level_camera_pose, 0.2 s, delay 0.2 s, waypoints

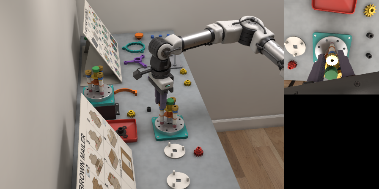R 47 813 1173, 0 100 0, -40 0 92, 29. Base. Camera 1740, -1 55 83, 100 3 0
R512703543500600500460500592029 B500500500

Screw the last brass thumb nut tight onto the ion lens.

R512703543500600500422500562015
